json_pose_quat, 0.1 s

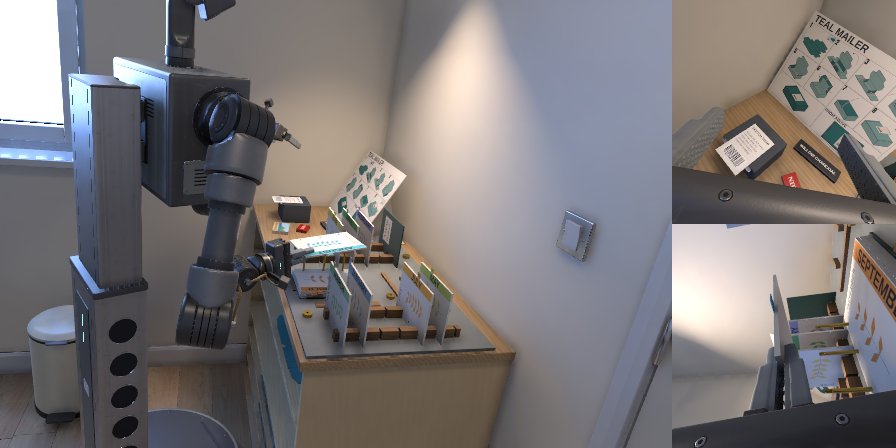R 352 -156 129, 100 -1 9, 9 -9 -99, 4. L 584 342 320, 85 20 -49, 24 -97 2, 110. Base. Camera -417 -1123 652, 62 71 -33, 77 -62 12
{"right": {"position": [0.352, -0.156, 0.129], "rotation": [0.495, -0.497, 0.458, -0.547], "gripper": 0.004}, "left": {"position": [0.584, 0.342, 0.320], "rotation": [0.052, -0.856, -0.107, -0.503], "gripper": 0.110}, "base": [0.000, 0.000, 0.000]}

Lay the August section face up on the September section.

{"right": {"position": [0.346, -0.162, 0.106], "rotation": [0.482, -0.480, 0.517, -0.519], "gripper": 0.000}}
